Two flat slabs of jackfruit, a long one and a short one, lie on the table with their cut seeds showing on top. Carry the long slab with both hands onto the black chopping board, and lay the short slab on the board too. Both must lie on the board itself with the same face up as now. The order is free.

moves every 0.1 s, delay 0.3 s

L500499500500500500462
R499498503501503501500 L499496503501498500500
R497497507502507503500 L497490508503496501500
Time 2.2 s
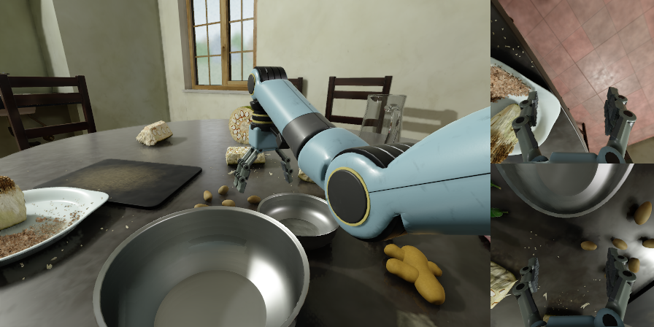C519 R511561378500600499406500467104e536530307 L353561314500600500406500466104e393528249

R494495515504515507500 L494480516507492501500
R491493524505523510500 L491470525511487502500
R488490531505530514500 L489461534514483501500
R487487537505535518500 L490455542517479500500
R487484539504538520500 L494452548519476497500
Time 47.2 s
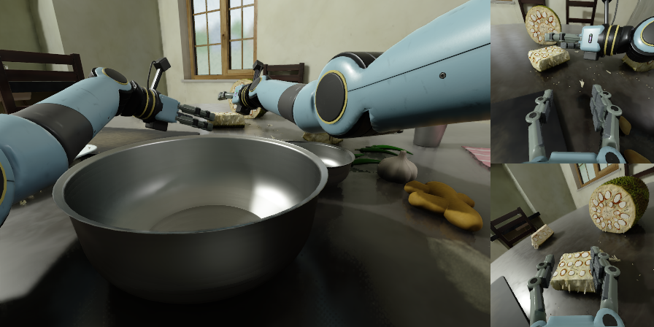C519 R488514450456515589586537536063e536503323 L472522404557534575580500440066e446514282

hold
hold
hold
hold
hold
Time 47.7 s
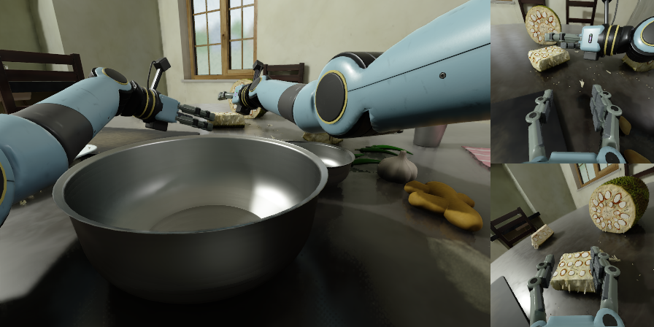C519 R488514450456515589586537536063e536503323 L472522404557534575580500440066e446514282

hold
hold
hold
hold
hold
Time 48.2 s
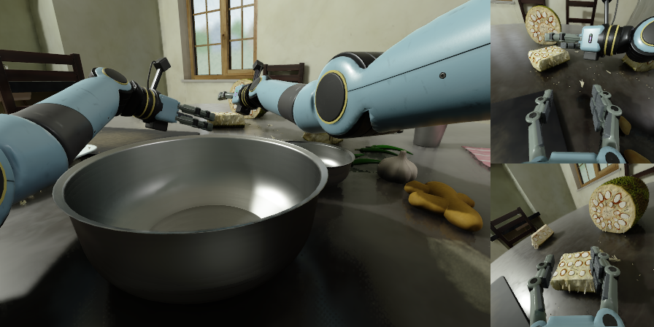C519 R488514450456515589586537536063e536503323 L472522404557534575580500440066e446514282

hold
hold
hold
hold
hold
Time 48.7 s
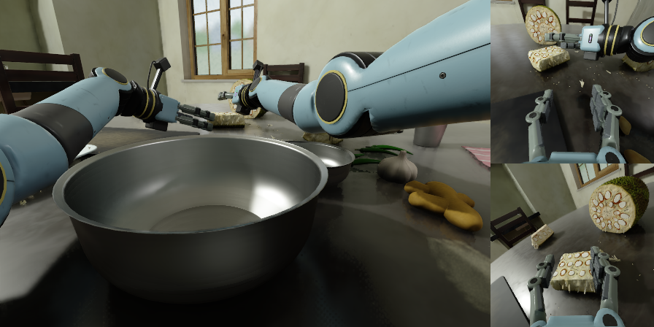C519 R488514450456515589586537536063e536503323 L472522404557534575580500440066e446514282

hold
hold
hold
hold
hold
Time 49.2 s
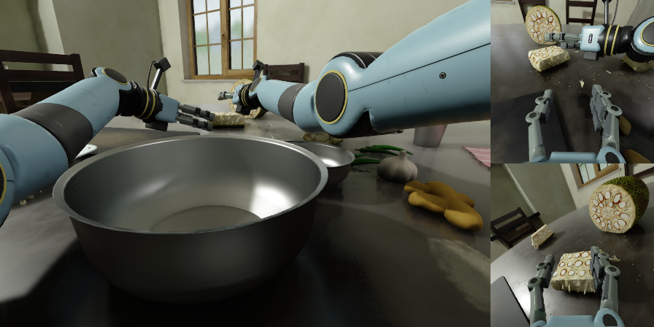C519 R488514450456515589586537536063e536503323 L472522404556534575580500440066e446514282

hold
hold
hold
hold
hold
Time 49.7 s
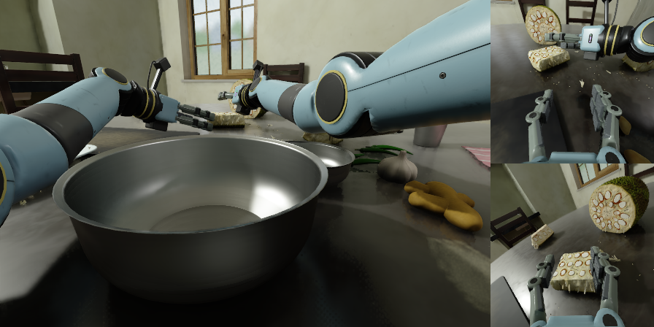C519 R488514450456515589586537536063e536503323 L472522404557534575580500440066e446514282

hold
hold
hold
hold
hold
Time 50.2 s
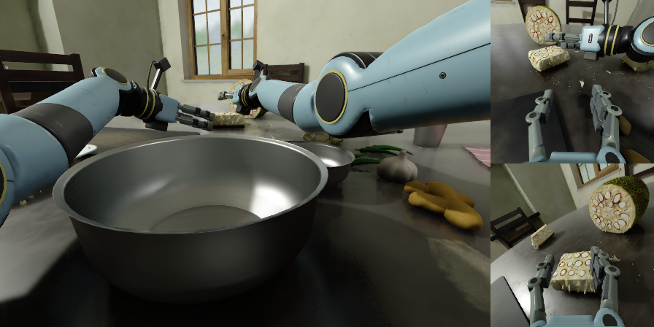C519 R488514450456515589586537536063e536503323 L472522404557534575580500440066e446514282

hold
hold
hold
hold
hold
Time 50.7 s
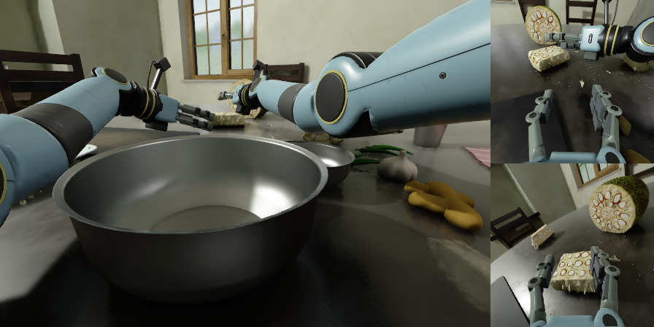C519 R488514450456515589586537536063e536503323 L472522404556534575580500440066e446514282

hold
hold
hold
hold
hold
